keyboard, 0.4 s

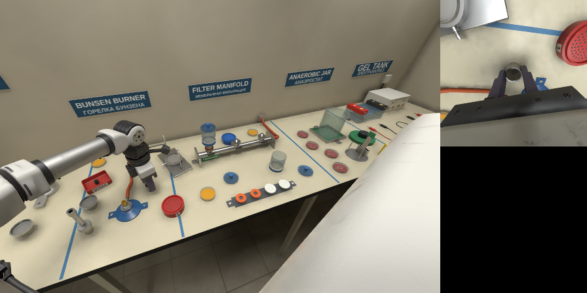R -254 511 413, 0 100 0, 64 0 -77, 32. Base. Camera 536, 0 63 78, 100 0 0

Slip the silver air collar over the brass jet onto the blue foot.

> a2 r19 s3 x10
